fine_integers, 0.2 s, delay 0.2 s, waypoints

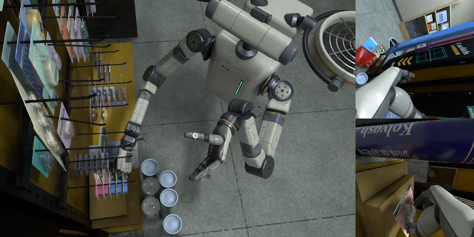R 619 -181 138, 69 -36 -63, 46 89 0, 26, tips 15 18 124, 14 74 125, 6 44 63, -10 41 57, -21 41 52. L 499 96 641, 81 -53 24, -58 -72 38, 96, tips 15 12 123, 21 -106 124, 4 -106 125, -13 -107 122, -28 -104 102. Camera 741 181 1381, -37 -22 -90, -62 78 6
61856,-18050,13844,5346,21996,-2578,2595,1517,1795,12418,1428,7353,12505,626,4427,6338,-960,4075,5705,-2134,4063,5159,49944,9576,64078,15765,-1399,17781,9600,1505,1197,12309,2111,-10564,12424,399,-10617,12530,-1256,-10691,12154,-2815,-10436,10223

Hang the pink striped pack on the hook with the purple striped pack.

52634,-20025,20082,6261,21732,-5252,1089,1712,4705,11618,1876,4467,11611,625,4419,6334,-1058,4191,5592,-2129,4141,5082,49932,9567,64081,15765,-1394,17786,9600,1503,1196,12310,2112,-10563,12425,399,-10617,12531,-1257,-10691,12154,-2816,-10436,10223
